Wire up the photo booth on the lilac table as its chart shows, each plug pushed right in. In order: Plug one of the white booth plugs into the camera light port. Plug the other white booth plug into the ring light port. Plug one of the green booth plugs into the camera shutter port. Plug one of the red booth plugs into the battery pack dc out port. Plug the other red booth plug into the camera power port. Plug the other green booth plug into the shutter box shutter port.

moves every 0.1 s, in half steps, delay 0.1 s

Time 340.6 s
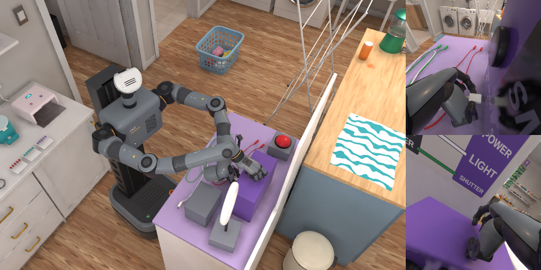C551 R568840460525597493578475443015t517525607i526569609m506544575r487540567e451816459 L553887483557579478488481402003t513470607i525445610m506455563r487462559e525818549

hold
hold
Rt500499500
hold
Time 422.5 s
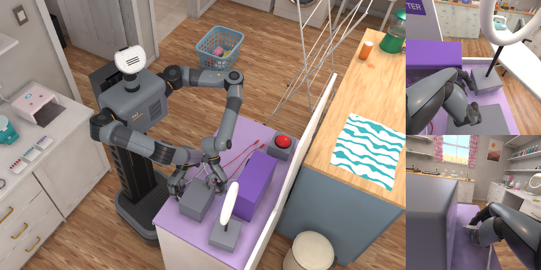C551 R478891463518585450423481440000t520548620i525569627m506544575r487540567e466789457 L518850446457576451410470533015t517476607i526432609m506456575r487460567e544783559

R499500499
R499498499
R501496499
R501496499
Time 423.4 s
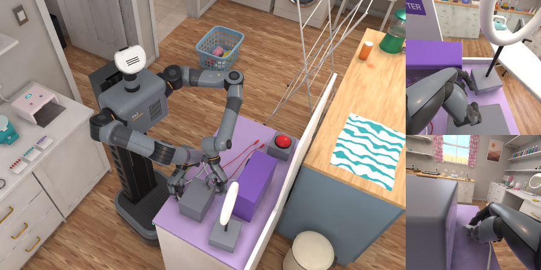C551 R478890463518585450423481440000t522548623i526570628m506544575r487540567e466789456 L518849446457576451410470533015t517476607i526432609m506456575r487460567e544783559

Rt508505494i499490498
hold
Rt501505497i499492498
Rt495504497
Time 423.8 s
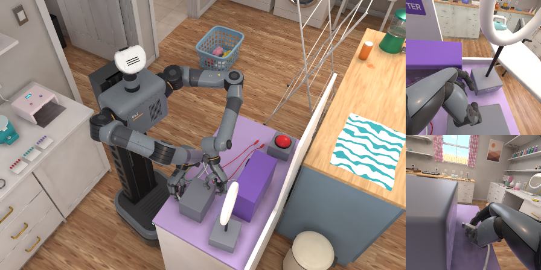C551 R478890463518585450423481440000t529546619i525568627m506544575r487540567e466789457 L518850446457576451410470533015t517476607i526432609m506456575r487460567e544783559

hold
hold
hold
hold
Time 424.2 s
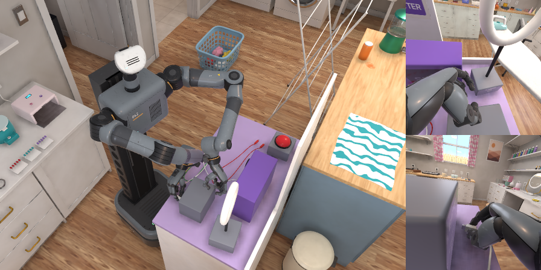C551 R478890463518585450423481440000t524546618i525567627m506544575r487540567e466789457 L518850446457576451410470533015t517476607i526432609m506456575r487460567e544783559

hold
hold
hold
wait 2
Rt502504497i499489498
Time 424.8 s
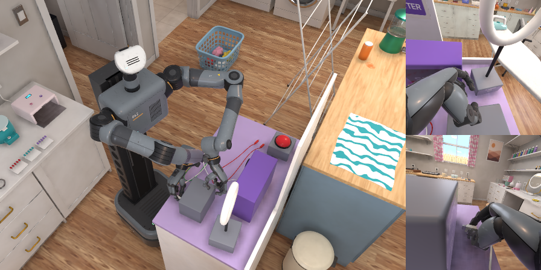C551 R478890463518585450423481440000t524546618i525567627m506544575r487540567e466789457 L518850446457576451410470533015t517476607i526432609m506456575r487460567e544783559

Rt503504496i499486497
Rt503504495
Ri499489497
Rt500507495
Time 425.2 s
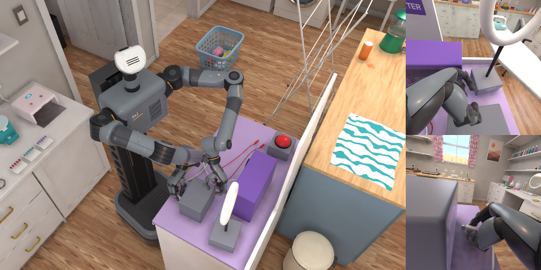C551 R478890463518585450423481440000t525543617i525564627m506544575r487540567e466789457 L518850446457576451410470533015t517476607i526432609m506456575r487460567e544783559

Rt499508495
Rt497508496i499492498
hold
hold
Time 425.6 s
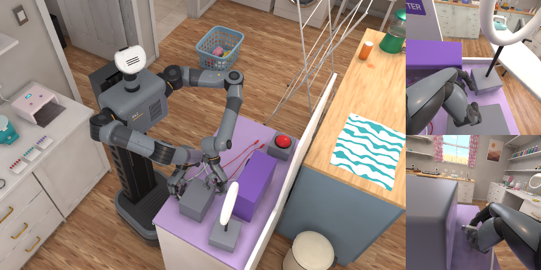C551 R478890463518585450423481440000t524543616i525563626m506544575r487540567e466789457 L518850446457576451410470533015t517476607i526432609m506456575r487460567e544783559

hold
hold
R500480500 L498500504
R497458500 L498500510501500501500
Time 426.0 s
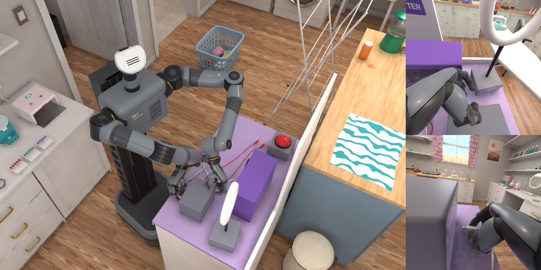C551 R478890463518585450423481440000t522543616i525564627m506544575r487540567e466789457 L518850446457576451410470533015t517476607i526432609m506456575r487460567e544783559

R483452491506500500500 L498502513503500503500
R468456478511500500500 L498502513501500504500
R452470458521502502500 L498502513
R441484443531506504500 L498502513503502503500
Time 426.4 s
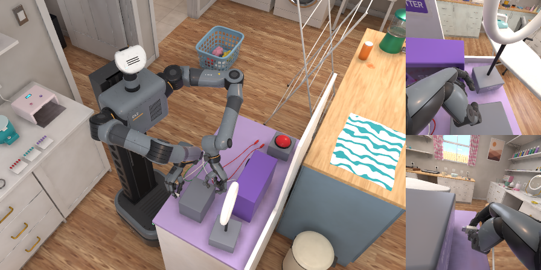C551 R475882462518586453423483439000t522543616i525564627m506544575r487540567e463779451 L518850448456576452411469533015t517476607i526432609m506456575r487460567e544783561

R441490438535510502500 L497502514504502504500
R448492439535514500500 L495502515501500504500
R456494442534514498500 L497502520501500504500
R463496444533514494500 L498502521503502506500
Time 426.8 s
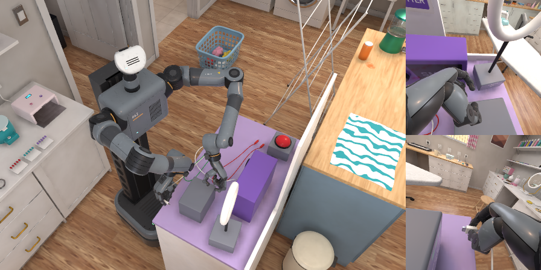C551 R463878450515595473420496441000t522543616i525564627m506544575r487540567e445768431 L517850451453575453412466533015t517476607i526432609m506456575r487460567e544783564

R472494444533514491500 L498502521503502506500
R482494443531514490500 L498504524503500506500
R497494448531512487500 L496504525503500506500
R511496451530510482500 L496504528503502506500
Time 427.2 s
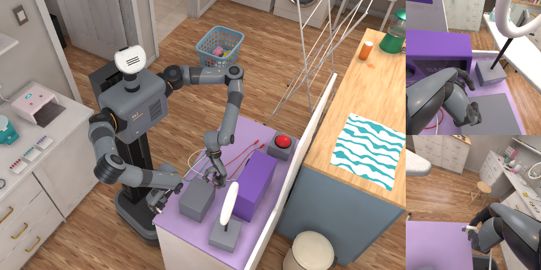C551 R456877437520598499414517453000t522543616i525564627m506544575r487540567e421763419 L516851457450574455414461532015t517476607i526432609m506456575r487460567e544782568

R529494458529506478500 L498504530503502506500
R543492464528504477500 L498506530503502506500
R555492465528500477500 L495506530503502506500
R559496466528496474500 L495506530503502506500
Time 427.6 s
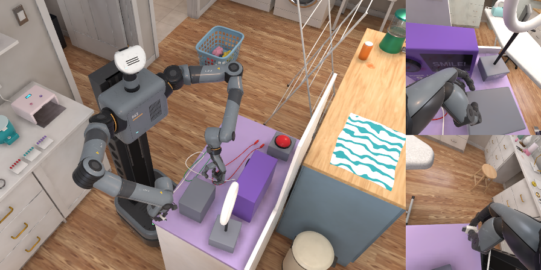C551 R462876428535592519416539464000t522543616i525564627m506544575r487540567e404764416 L515852463446572457416457533015t517476607i526432609m506456575r487460567e544782574

R562500466526494472500 L496508528504502504500
R566502468523492472500 L496508525504502504500
R569504471522490471500 L497508523501500504500
R570506475521488469500e509538495 L498508521501500504500
